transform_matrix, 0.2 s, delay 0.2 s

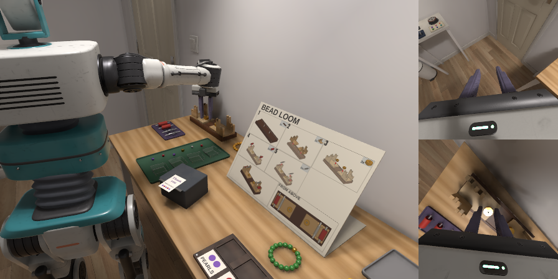R 492 -556 51, 0 0 -100, -56 -83 0, 35. L 516 262 314, 69 -14 -71, -20 -98 0, 46. Camera -737 -292 586, 86 -19 -47, -23 -97 -2
right matrix: 0.828 -0.560 -0.003 0.492 -0.560 -0.828 0.001 -0.556 -0.004 0.001 -1.000 0.051; gripper: 0.035
left matrix: 0.696 -0.196 0.691 0.516 -0.137 -0.981 -0.140 0.262 0.705 0.002 -0.709 0.314; gripper: 0.046

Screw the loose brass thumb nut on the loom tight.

right matrix: 0.989 -0.149 -0.004 0.492 -0.149 -0.989 0.000 -0.556 -0.004 0.001 -1.000 0.053
left matrix: 0.696 -0.195 0.692 0.516 -0.136 -0.981 -0.139 0.262 0.705 0.002 -0.709 0.314
